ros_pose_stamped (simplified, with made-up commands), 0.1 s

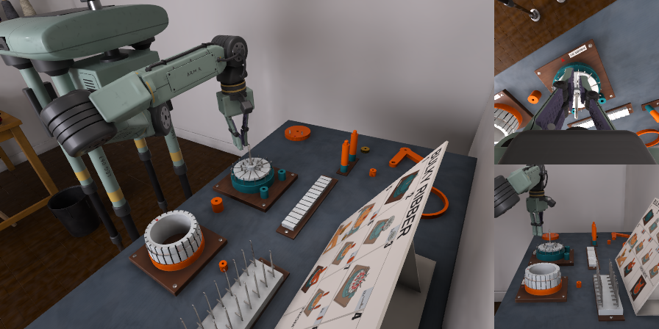R 500 98 118, 0 0 -100, 47 88 0, 8. Base. Camera 983 -438 516, -55 62 -55, 79 60 -11
pose: {position: {x: 0.5003, y: 0.0979, z: 0.1184}, orientation: {x: -0.242, y: -0.970, z: 0.002, w: 0.001}}
gripper: {position: 0.0085}
base: {forward: 0.0000, left: 0.0000, turn_left: 0.000}

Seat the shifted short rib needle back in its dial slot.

pose: {position: {x: 0.5170, y: 0.1165, z: 0.1174}, orientation: {x: -0.466, y: -0.885, z: 0.000, w: -0.002}}
gripper: {position: 0.0092}
base: {forward: -0.0001, left: 0.0000, turn_left: 0.000}
